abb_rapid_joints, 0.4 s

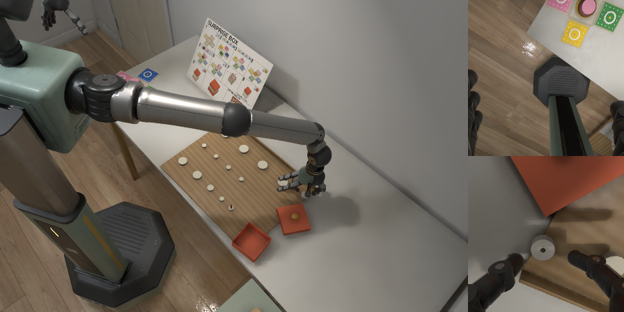R joints 73 82 -123 38 -52 36 -36, 240 -834 62, 0 2 -100, -9 100 2, 44, tips 0 -32 145, 23 98 133, 0 30 147, -23 100 131. L joints 131 39 -108 118 -84 32 -105, 450 182 396, 0 0 -100, 0 -100 0, 126, tips 0 76 145, 23 -74 147, 0 -74 147, -23 -74 147. Torso joints 807. Base. Camera -494 -779 1252, 55 17 -82, 31 -95 1
T_ROB_R: MoveAbsJ [72.9,82.2,-123.0,37.9,-52.1,36.4,-36.1], vmax, fine, tool0;
T_ROB_R: g_MoveTo 43.5;
T_ROB_R: Set_thumb [0.0,-31.6,145.3];
T_ROB_R: Set_index [23.0,97.9,133.3];
T_ROB_R: Set_middle [0.0,29.6,146.7];
T_ROB_R: Set_ring [-23.0,100.2,131.4];
T_ROB_L: MoveAbsJ [131.4,39.2,-108.2,117.5,-83.7,32.0,-105.0], vmax, fine, tool0;
T_ROB_L: g_MoveTo 126.1;
T_ROB_L: Set_thumb [0.0,75.7,144.9];
T_ROB_L: Set_index [23.0,-74.1,146.5];
T_ROB_L: Set_middle [0.0,-74.1,146.5];
T_ROB_L: Set_ring [-23.0,-74.1,146.5];
Set_torso [806.8];
Set_base [0.0,0.0,0.0];

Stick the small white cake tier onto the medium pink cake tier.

T_ROB_R: MoveAbsJ [67.9,80.1,-123.9,34.7,-46.9,40.4,-32.9], vmax, fine, tool0;
T_ROB_R: Set_thumb [0.0,-31.6,145.4];
T_ROB_R: Set_index [23.0,102.5,128.6];
T_ROB_R: Set_middle [0.0,29.7,146.8];
T_ROB_R: Set_ring [-23.0,103.5,128.0];
T_ROB_L: MoveAbsJ [131.4,39.2,-108.1,117.6,-83.7,32.1,-104.9], vmax, fine, tool0;
Set_base [0.0,0.1,0.0];
